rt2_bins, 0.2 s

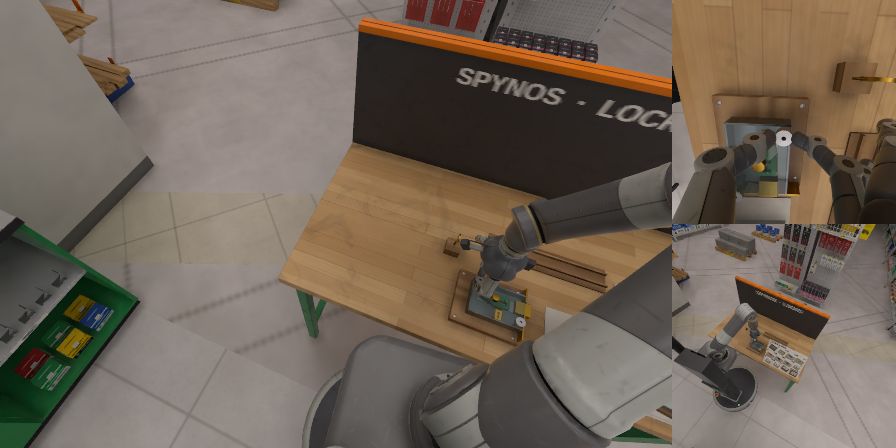R 447 -104 925, 0 0 -100, 99 -11 0, 19, tips 0 -23 175, 30 119 162, 0 20 177, -30 115 165. Base. Head 17 58. Camera 6 176 1736, 51 16 -84, 29 -96 0

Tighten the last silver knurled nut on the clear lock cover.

0 128 127 128 128 128 47 248 128 128 128 128 124 131 128 127 128 128 124 131 128 128 128 128 128
